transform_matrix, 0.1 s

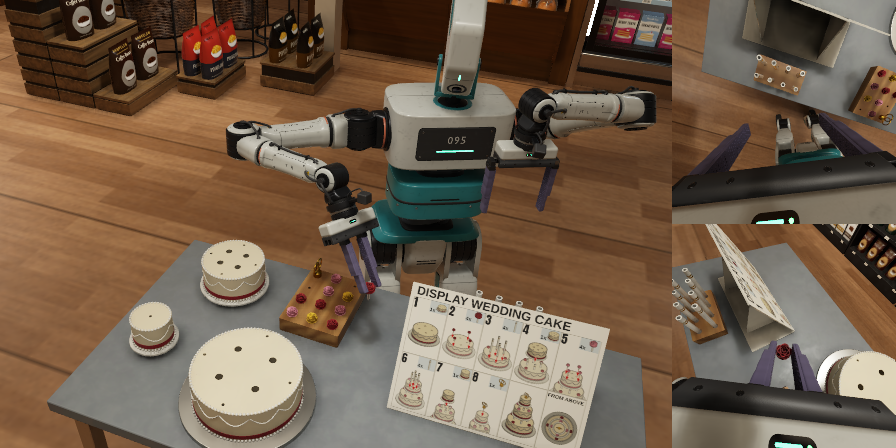R 478 -268 1041, 54 30 -79, 49 -87 0, 27. L 362 87 1167, 0 0 -100, 0 -100 0, 128. Base. Camera 1524 -502 1979, -80 12 -59, 11 99 4
right matrix: 0.688 0.489 0.537 0.478 0.385 -0.872 0.301 -0.268 0.616 0.000 -0.788 1.041; gripper: 0.027
left matrix: 1.000 0.000 0.000 0.362 0.000 -1.000 -0.001 0.087 0.000 0.001 -1.000 1.167; gripper: 0.128
base: 0.000 0.000 0.000

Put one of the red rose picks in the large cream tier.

right matrix: 0.730 0.378 0.570 0.498 0.297 -0.926 0.233 -0.299 0.616 -0.001 -0.788 1.034; gripper: 0.021
left matrix: 1.000 0.000 0.000 0.363 0.000 -1.000 -0.001 0.087 0.000 0.001 -1.000 1.167
